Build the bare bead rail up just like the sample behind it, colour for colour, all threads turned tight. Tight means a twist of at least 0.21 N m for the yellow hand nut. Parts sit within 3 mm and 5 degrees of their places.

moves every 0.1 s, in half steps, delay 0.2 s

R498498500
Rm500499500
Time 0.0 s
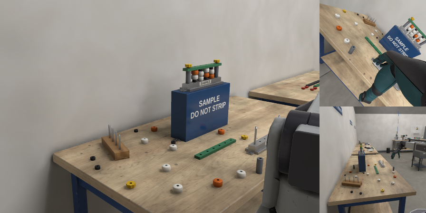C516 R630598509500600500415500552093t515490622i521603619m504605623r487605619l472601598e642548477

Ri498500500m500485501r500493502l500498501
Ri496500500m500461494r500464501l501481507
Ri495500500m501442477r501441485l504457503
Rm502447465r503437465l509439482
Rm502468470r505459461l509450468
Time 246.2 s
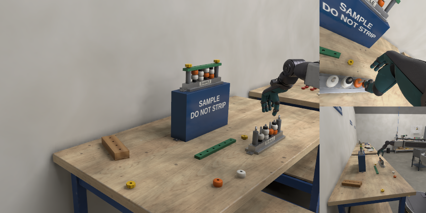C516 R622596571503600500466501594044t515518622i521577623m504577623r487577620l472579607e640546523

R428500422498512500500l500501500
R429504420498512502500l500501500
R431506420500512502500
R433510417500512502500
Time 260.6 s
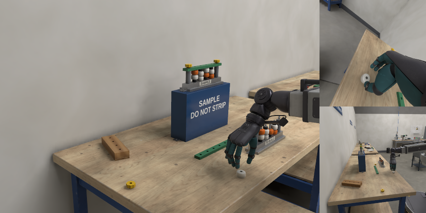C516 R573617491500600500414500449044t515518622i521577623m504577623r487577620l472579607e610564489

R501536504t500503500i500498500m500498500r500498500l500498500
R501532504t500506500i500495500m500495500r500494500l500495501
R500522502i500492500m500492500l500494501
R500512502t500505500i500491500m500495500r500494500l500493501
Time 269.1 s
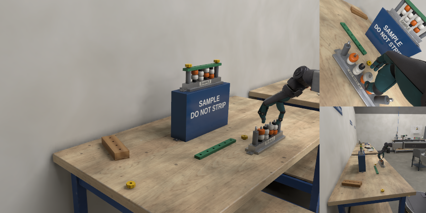C516 R622604567500600500409500542043t515519622i521577623m504577623r487577620l472579607e653553534

R407494482500516500500
R398514491500512500500
R399526495500512500500
R402534491500512502500
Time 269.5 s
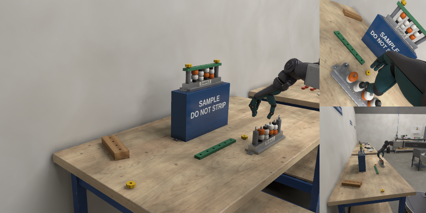C516 R607597562500600500415500553046t515517622i521578623m504578623r487578620l472580607e640548526

R407542484500512502500
R412546477500514502500
R413548472500516502500
R419548473500514500500
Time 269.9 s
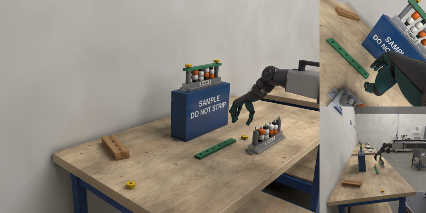C516 R586604559500600500420500560046t515517622i521578623m504578623r487578620l472580607e621554523

R427546480500512500500
R446540486500510502500
R470530492500506502500
R489520498
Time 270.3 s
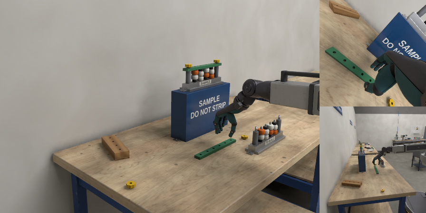C516 R568615554501600500427501569046t515517622i521578623m504578623r487578620l472580607e604562517

hold
R500502502500500500500
hold
hold
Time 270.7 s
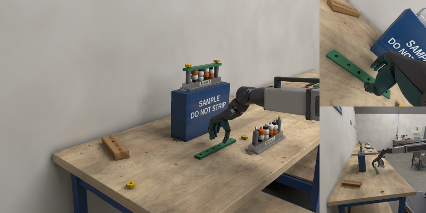C516 R564620553500600500429500571046t515517622i521578623m504578623r487578620l472580607e600566515

hold
R502498502
hold
R502500502
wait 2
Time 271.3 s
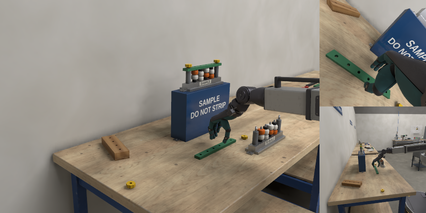C516 R564620553500600500429500571046t515517622i521578623m504578623r487578620l472580607e601566515

R500510502
R500522502
R502530502
R502532502t500503500i500498500m500497500r500498500l500498500
R500526502t500506500i500495500m500493500r500494500l500495501
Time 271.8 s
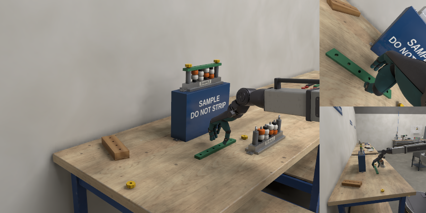C516 R564622553500600500429500571046t515517622i521578623m504578623r487578620l473580607e601568515

R500520502t500510500i500491500m500490500r500491500l500492501
Rt500511500i500490500r500489500l500490501
Rt500509500i500494500m500494500r500494500
R500502502t500504500i500494500m500495500r500494500l500495500
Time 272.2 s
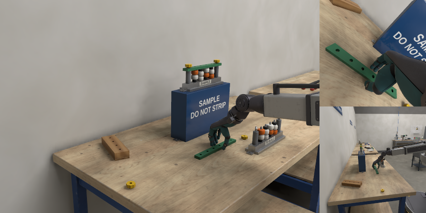C516 R564628553500600500429500571035t515522622i521573623m504572623r487573620l472576607e601573515

Rt500503499i500497500m500497499r500494500l500495500
Rt501512496i500493499m500496498l500495500
Rt502521492i500490497m500494497r500495499
Rr501495498
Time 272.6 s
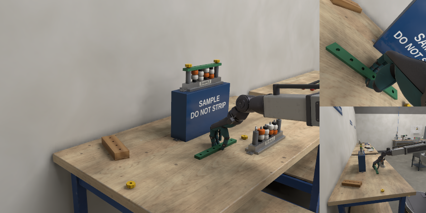C516 R564628553500600500429500571025t515527623i521567623m504567624r487566620l472568608e601573515

Rt502522492i500488497m500493498r501494498l500498500
Rt501523492i499487497r501495499l500497500
Ri499486497m500492498r500496499
R500500500
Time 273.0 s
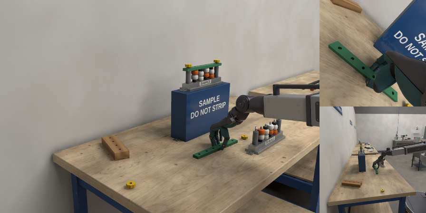C516 R564628553500600500429500571023t516528622i521567623m504566623r487564620l472564608e601574515

R500490500
R502478502t500521492i500487497m501494498
R511466504t499520493i500488497
R526456507t499518494i500489498
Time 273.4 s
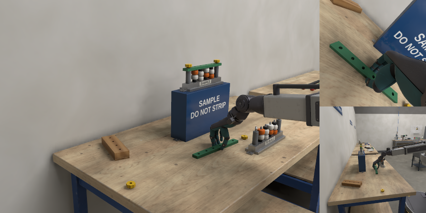C516 R564627553500600500429500571023t517528622i520566623m504565623r487564620l472561608e601573515

R547444513m500495498
R565440518t498517494i500490498r501497499
R576440522t498516495
R578444523t498515495i500491498
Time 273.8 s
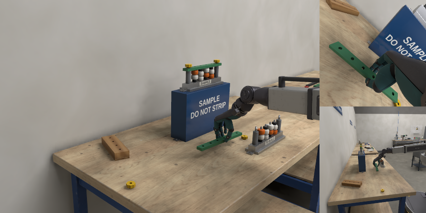C516 R568619554500600500429500571023t516528622i521566623m504565623r487564620l472561608e606565516

R580444523t498515495r500497499
R580444525500498500500t498515495i500492498m500496498
R580444523m500496499
R580446523
